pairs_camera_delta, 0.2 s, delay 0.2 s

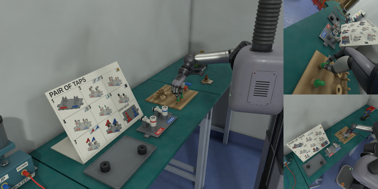R 195 9 1318, 2 90 43, -75 30 -59, 0, tips 13 29 105, 13 47 106, 5 37 57, -8 34 50. Base. Camera 639, -3 -90 -43

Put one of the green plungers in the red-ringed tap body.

position x=-22 y=-34 z=-55 rotation rx=+0.0 ry=-0.3 rz=+0.2 grip=-1 thumb thumb_x=+1 thumb_y=+7 thumb_z=-2 index index_x=+1 index_y=-7 index_z=-2 middle middle_x=+0 middle_y=+0 middle_z=-1 ring ring_x=+0 ring_y=+0 ring_z=+0 | base forward=+0 left=+0 turn_left=+0.0
